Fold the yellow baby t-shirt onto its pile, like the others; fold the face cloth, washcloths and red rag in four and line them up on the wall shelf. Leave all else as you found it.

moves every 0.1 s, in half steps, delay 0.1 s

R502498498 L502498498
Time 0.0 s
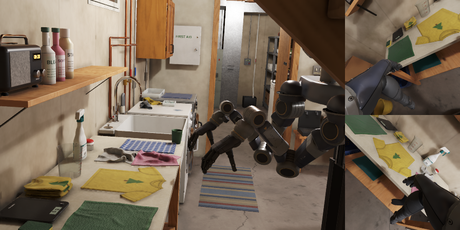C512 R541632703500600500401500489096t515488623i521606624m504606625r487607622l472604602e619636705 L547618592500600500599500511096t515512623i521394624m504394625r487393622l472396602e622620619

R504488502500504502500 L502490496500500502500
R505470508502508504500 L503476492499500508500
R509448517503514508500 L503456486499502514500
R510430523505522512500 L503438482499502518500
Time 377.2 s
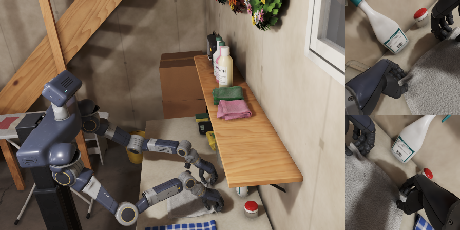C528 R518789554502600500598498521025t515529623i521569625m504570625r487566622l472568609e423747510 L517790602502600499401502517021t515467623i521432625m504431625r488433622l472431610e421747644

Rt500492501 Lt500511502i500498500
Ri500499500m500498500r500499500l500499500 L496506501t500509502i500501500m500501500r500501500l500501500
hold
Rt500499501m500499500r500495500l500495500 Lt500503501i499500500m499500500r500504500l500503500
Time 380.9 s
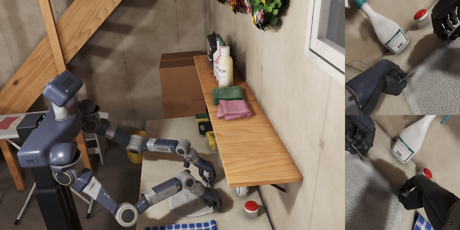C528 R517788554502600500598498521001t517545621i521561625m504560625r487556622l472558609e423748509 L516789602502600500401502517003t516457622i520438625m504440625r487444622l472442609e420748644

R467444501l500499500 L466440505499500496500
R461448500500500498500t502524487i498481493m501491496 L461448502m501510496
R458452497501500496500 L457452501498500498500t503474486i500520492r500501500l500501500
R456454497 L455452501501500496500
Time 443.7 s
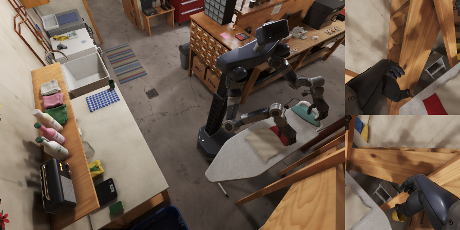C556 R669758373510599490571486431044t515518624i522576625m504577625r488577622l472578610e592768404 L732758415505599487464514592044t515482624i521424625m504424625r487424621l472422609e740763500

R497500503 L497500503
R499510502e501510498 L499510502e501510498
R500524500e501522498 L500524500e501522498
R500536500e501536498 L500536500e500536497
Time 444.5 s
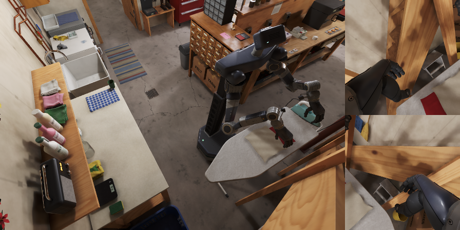C556 R669768373510599490570486430044t515518624i522576625m504577625r488577622l472578610e592778405 L732768415505599487463514592044t515482624i521424625m504424625r487424621l472422609e739773501

R499538504e501538498 L497538503e501540498
R500538503e501538498 L499540502e500540497
R499538502e501538498 L499538502e500540497
R499538502e501538498 L499538502e501538498
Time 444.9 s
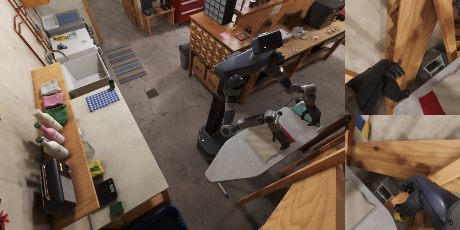C556 R669776374510599490570485430044t515518624i522576625m504577625r488577622l472578610e592787406 L731776415505599487464514592044t515482624i521424625m504424625r487424621l472422609e739782501

R499538502e501540498 L499538502e501538498
R497538503e501540498 L499538502e501540498
R497538503e501540498 L497538503e500540497
R499536502e503538497 L497536503e501538498
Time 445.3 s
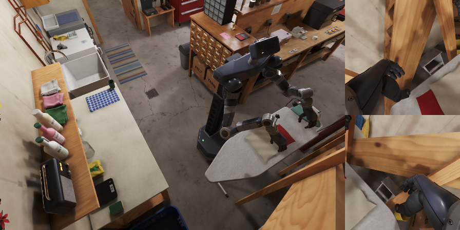C556 R669786374510599490570486431044t515518624i522576625m504577625r488577622l472578610e592796405 L731786415505599487464514592044t515482624i521424625m504424625r487424621l472422609e739791501

R499530502e504532493 L499530502e505532494
R499518502e504520493 L499518502e505520494
L499504502
hold
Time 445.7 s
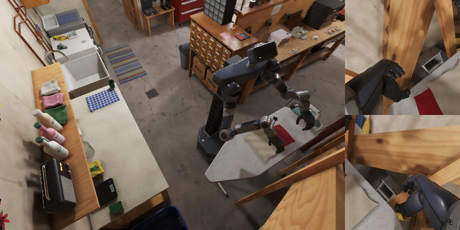C556 R669793374510599490571486431044t515518624i522576625m504577625r488577622l472578610e592803404 L731793415505599487464514592044t515482624i521424625m504424625r487424621l472422609e740798500

hold
hold
hold
B500503500
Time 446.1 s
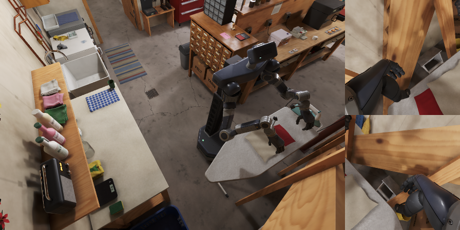C556 R669793374510599490570486431044t515518624i522576625m504577625r488577622l472578610e592803404 L731793415505599487464514592044t515482624i521424625m504424625r487424621l472422609e740798500

B499513500
B499527500
B498540499
B498550499
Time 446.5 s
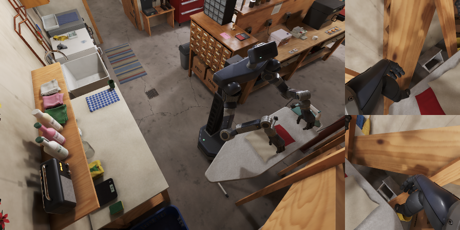C556 R672793376511599490570485430044t515518624i521576625m504577625r488577622l472578610e597803408 L734792417506599487464514592044t515482624i521424625m504424625r487424621l472422609e744798504

B497555500
B497554500
B498548500
B499537499
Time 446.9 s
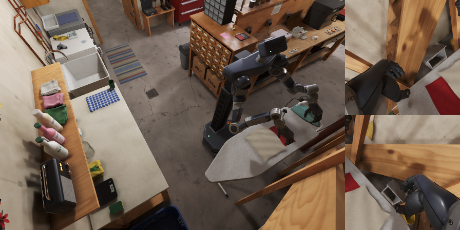C556 R690793389510599490571486431044t515518624i521576625m504577625r488577622l472578610e615803421 L753793430505599487463514592044t515482624i521424625m504424625r487424621l472422609e762798517

B499524499
B499510500
hold
hold
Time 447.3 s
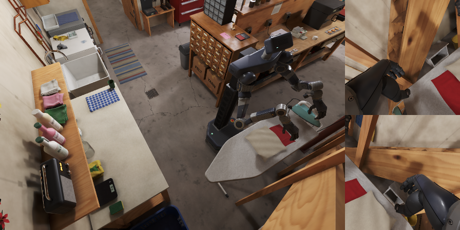C556 R702793397510599490570486430044t515518624i521576625m504577625r488577622l472578610e624803428 L764793438505599487464514592044t515482624i521424625m504424625r487424621l472422609e772798523

hold
hold
hold
hold
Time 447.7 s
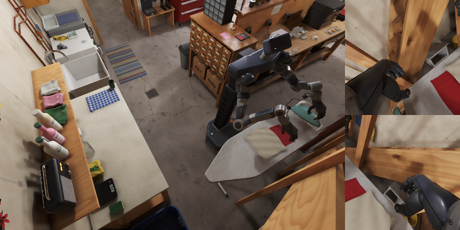C556 R700793396510599490570486430044t515518624i521576625m504577625r488577622l472578610e624803428 L763793437506599487464514592044t515482624i521424625m504424625r487424621l472422609e772798523

hold
hold
hold
R501506511500494500500t500502500r500498500l500499500 L498506499500508500500t500499500r500502500l500501500
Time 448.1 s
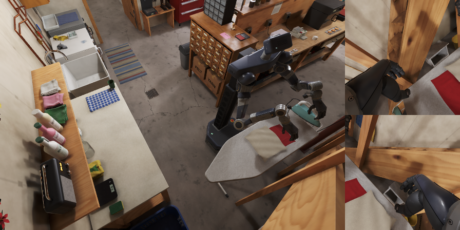C556 R701793397510599490570486430044t515518624i521576625m504577625r488577622l472578610e624803428 L764793438505599487464514592044t515482624i521424625m504424625r487424621l472422609e772798523

R506512521502486501500t501506500i499498500m500499500 L498514496500516500500t500495500i500502500m500501500
R512520533500478503500t500501500m500498500 L497524495503524500500t500498500m500502500
R514528540500474503500t500504500i500498500m500499500 L495532493503530500500t500496500i500502500
R514530543502472501500t500498500m500499500 L495534491503532500500t500501500
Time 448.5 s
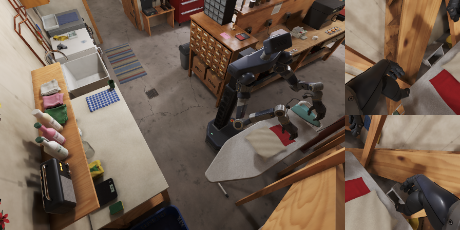C556 R702795401510599491577487437039t515521624i521575625m504576625r488575622l472578610e624804430 L763796437504599487474513596039t515479624i521425625m504425625r487425621l472423609e771799525

R513530544503470503500 L496534489503534500500
R513530544502470504500 L493534489503534500500
R514530543500470503500 L495534491503534500500
R514530543502470501500 L496532489503534500500
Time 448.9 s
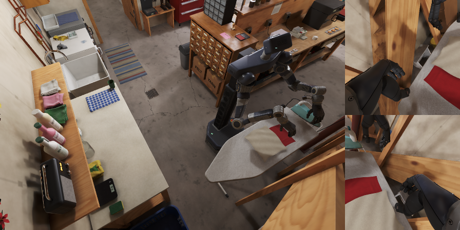C556 R706802410509599495589489455040t515520624i521574625m504575625r488575622l472577610e623808434 L762804434501599489499511599039t515480624i521426625m504426625r487425621l472423609e770801528

R514530543503472503500 L496532489503534500500
R514530543502472504500 L493534489503534500500
R515532544502470504500 L493534489503532500500e506492492
R518534544502470501500 L492536488503532500500
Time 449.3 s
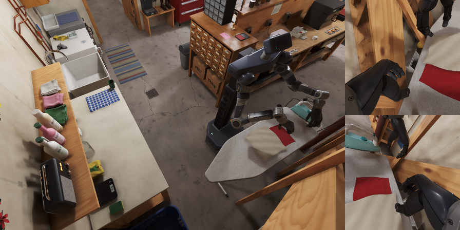C556 R709809419508600498597492476040t515519624i521574625m504575625r488575622l472577610e623811437 L761811432499600492525508597039t515480624i521426625m504426625r487425621l472423609e770801527

R525538545502472501500 L491538490501534498500
R531542544500472503500e509502505 L488540490501534498500
R534544544499472502500e510500500 L486540489501534498500
R537544543499472502500 L486540489501534498500
